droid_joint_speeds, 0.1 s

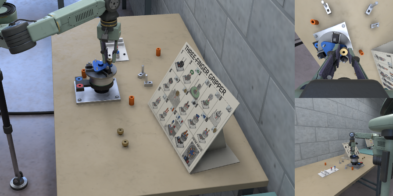R joints 65 112 -77 107 -65 95 140, 671 -52 163, 0 0 -100, 100 -8 0, 22. Torso joints 619. Base. Camera 923 -1683 1139, -5 81 -58, 100 8 3

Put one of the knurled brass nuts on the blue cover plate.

[-0.05, -0.21, 0.13, -0.02, -0.14, 0.19, -1.27, 0.69, -0.001, 0.000, 0.000, 0.00]
